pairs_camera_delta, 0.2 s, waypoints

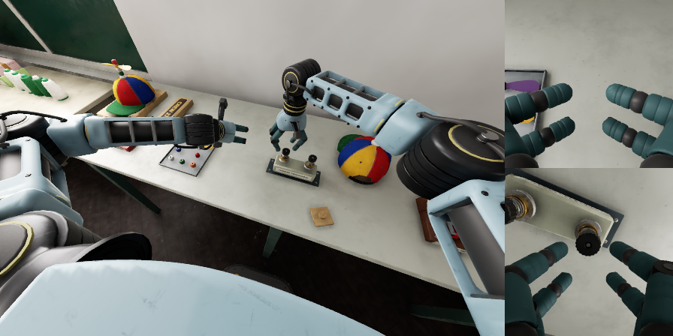R 114 -83 575, 0 58 81, -100 4 -3, 40, tips 19 -28 131, 19 28 131, -19 27 131, -19 -26 131. L -71 -131 606, 24 -19 95, 95 25 -19, 26, tips 19 21 109, 19 -21 109, -19 -21 109, -19 21 109. Base. Head 17 54. Camera 543, 0 -58 -81

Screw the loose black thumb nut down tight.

R: position x=+9 y=-20 z=-33 rotation rx=+4.2 ry=+0.7 rz=-0.5 grip=+1 thumb thumb_x=+0 thumb_y=+0 thumb_z=+0 index index_x=+0 index_y=+1 index_z=+0 middle middle_x=+0 middle_y=+1 middle_z=+0 ring ring_x=+0 ring_y=-2 ring_z=+0 | L: position x=+0 y=+0 z=+0 grip=+1 thumb thumb_x=+0 thumb_y=+0 thumb_z=+0 index index_x=+0 index_y=+0 index_z=+1 middle middle_x=+0 middle_y=+0 middle_z=+0 ring ring_x=+0 ring_y=+0 ring_z=+0 | base forward=+0 left=+0 turn_left=+0.0 | head pan=-0.1 tilt=-0.2
